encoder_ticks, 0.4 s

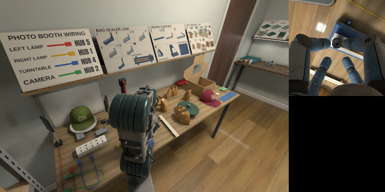R joints 41 24 -13 135 -1 59 -26, 290 -321 152, 1 1 -100, 79 -61 0, 42, tips 0 -31 157, 30 0 158, 0 31 158, -31 0 158. Torso joints 538. Base. Head -52 33. Camera -6 92 751, 51 -66 -55, -79 -61 0
2511,2323,1897,3584,2037,2714,1750,42,0,-31,157,30,0,158,0,31,158,-31,0,158,538,0,0,2048,1454,2426

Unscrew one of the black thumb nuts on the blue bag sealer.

2443,2425,1969,3607,2043,2618,2146,42,0,-30,158,31,0,158,0,30,158,-30,0,158,538,0,0,2048,1454,2428
